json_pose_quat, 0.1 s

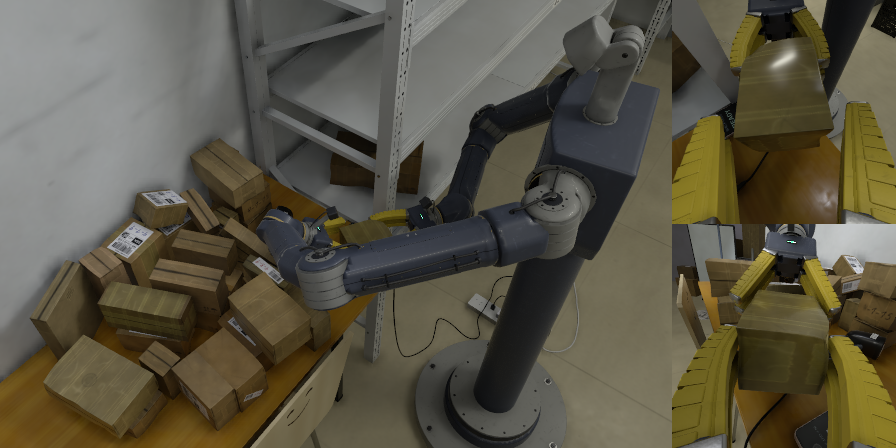R 431 126 142, 66 75 -4, 75 -66 -1, 84. L 483 184 151, -56 -60 -58, -75 66 3, 110. Camera 44 1141 1445, 30 -58 -76, -89 -45 0
{"right": {"position": [0.431, 0.126, 0.142], "rotation": [0.287, -0.661, -0.292, -0.629], "gripper": 0.084}, "left": {"position": [0.483, 0.184, 0.151], "rotation": [0.425, 0.371, -0.807, 0.176], "gripper": 0.110}}

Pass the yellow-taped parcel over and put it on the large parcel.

{"right": {"position": [0.429, 0.124, 0.141], "rotation": [0.287, -0.660, -0.292, -0.630], "gripper": 0.069}, "left": {"position": [0.484, 0.185, 0.152]}}
